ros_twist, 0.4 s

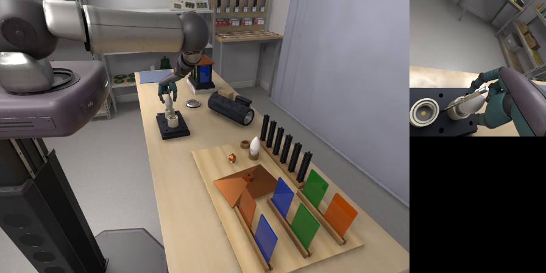R 277 487 125, -1 0 -100, -94 33 1, 16, tips -1 25 124, 31 66 125, 7 45 70, -10 42 62, -21 40 56. Base. Camera 367 -487 578, 7 82 -56, 100 -8 1

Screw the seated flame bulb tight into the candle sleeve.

twist: {linear: {x: 0.000, y: 0.000, z: -0.001}, angular: {x: 0.00, y: 0.00, z: 0.00}}
gripper: {position: 0.000}
thumb: {thumb_x: 0.024, thumb_y: 0.022, thumb_z: 0.000}
index: {index_x: -0.017, index_y: -0.024, index_z: -0.005}
middle: {middle_x: 0.000, middle_y: 0.000, middle_z: 0.000}
ring: {ring_x: 0.000, ring_y: 0.000, ring_z: 0.000}
little: {little_x: 0.000, little_y: 0.000, little_z: 0.000}
cmd_vel: {linear: {x: 0.000, y: 0.000}, angular: {z: 0.000}}
